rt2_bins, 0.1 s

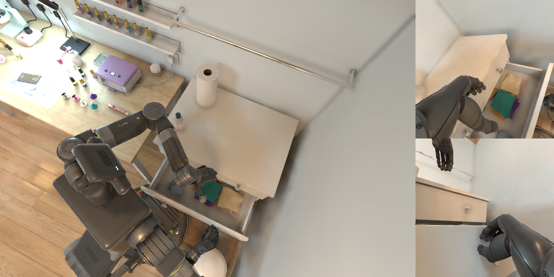R 236 -330 99, 86 28 -43, 52 -43 74, 12, tips 15 33 124, 21 59 125, 4 61 125, -12 62 122, -28 64 110. L 334 -175 381, -15 -4 -99, -96 25 14, 79, tips 15 0 125, 21 -94 126, 4 -94 126, -13 -95 122, -28 -96 106. Base. Camera 148 -302 1397, 33 25 -91, 69 -73 5

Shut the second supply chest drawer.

0 134 130 128 128 128 128 215 128 128 128 128 129 128 128 128 128 128 128 128 128 128 128 128 128 128 128 128 128 45 128 128 128 128 128 128 128 128 128 128 128 128 128 128 128 128 128 128
